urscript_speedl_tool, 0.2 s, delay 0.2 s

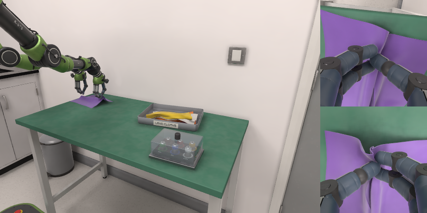R -397 416 1323, 0 100 0, -49 -1 -87, 0, tips 0 -1 141, 12 10 144, -12 7 145. L -556 416 1422, -1 100 -1, 48 2 88, 0, tips 0 4 144, 12 -4 146, -12 -4 146. Base. Camera 469, 0 35 94, 100 0 0

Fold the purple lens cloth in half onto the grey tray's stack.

speedl(in_tool([0.000, 0.000, 0.000, 0.00, 0.00, 0.00]), a=5) # right
rq_move(255) # right
set_thumb([0.000, 0.000, 0.000]) # right
set_index([0.000, 0.000, 0.000]) # right
set_middle([0.000, 0.000, 0.000]) # right
speedl(in_tool([0.000, 0.007, 0.003, 0.00, 0.00, 0.00]), a=5) # left
rq_move(232) # left
set_thumb([0.000, 0.023, 0.002]) # left
set_index([0.000, -0.020, 0.001]) # left
set_middle([0.000, -0.019, 0.000]) # left
set_base([0.000, 0.000, 0.00])
